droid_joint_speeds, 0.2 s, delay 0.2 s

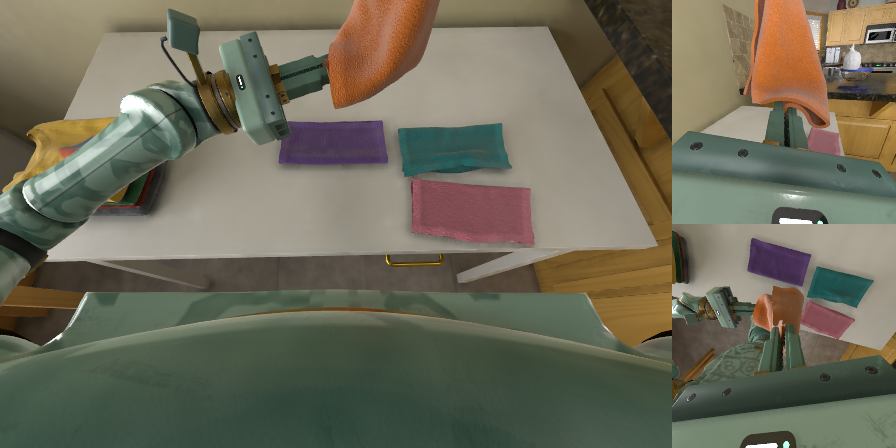R joints 147 14 -105 67 -91 128 -21, 482 -72 1277, 3 8 -100, 48 -88 -5, 6. L joints 44 45 -49 128 99 -16 -46, 432 6 1076, 29 -95 12, -91 -31 -26, 3. Torso joints 283. Base. Head 0 69. Camera 144 0 1292, 36 0 -93, 0 -100 0

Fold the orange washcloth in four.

[-0.09, 0.19, 0.04, 0.33, 0.00, -0.16, -0.24, 0.96, 0.69, 0.17, -0.10, 0.04, 0.32, -0.86, 0.78, 1.00, 0.000, 0.000, 0.000, 0.00, 0.00, 0.00]
